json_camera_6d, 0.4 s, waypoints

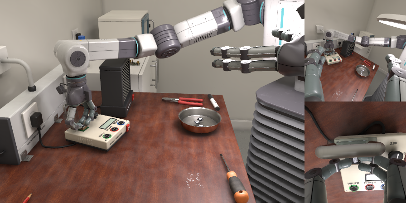R -228 80 920, 1 91 42, 41 -39 83, 11, tips 0 -15 129, 12 13 130, -12 13 130. L 181 -104 519, -47 -30 83, 86 -38 35, 126, tips 0 75 145, 12 -74 147, -12 -74 147. Camera 508, -1 -91 -42
{"right": {"position": [-0.228, 0.080, 0.920], "rotation": [-0.914, -0.166, 0.370, 0.406, -0.389, 0.827], "gripper": 0.011, "thumb": [0.000, -0.015, 0.129], "index": [0.012, 0.013, 0.130], "middle": [-0.012, 0.013, 0.130]}, "left": {"position": [0.181, -0.104, 0.519], "rotation": [-0.213, -0.873, -0.438, 0.855, -0.383, 0.348], "gripper": 0.126, "thumb": [0.000, 0.075, 0.145], "index": [0.012, -0.074, 0.147], "middle": [-0.012, -0.074, 0.147]}}

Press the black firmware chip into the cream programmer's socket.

{"right": {"position": [-0.229, 0.074, 0.917], "rotation": [-0.914, -0.166, 0.370, 0.406, -0.389, 0.827], "gripper": 0.017, "thumb": [0.000, -0.018, 0.129], "index": [0.012, 0.016, 0.131], "middle": [-0.012, 0.015, 0.130]}, "left": {"position": [0.181, -0.104, 0.519], "rotation": [-0.213, -0.873, -0.438, 0.855, -0.383, 0.348], "gripper": 0.126, "thumb": [0.000, 0.075, 0.145], "index": [0.012, -0.074, 0.147], "middle": [-0.012, -0.074, 0.147]}}
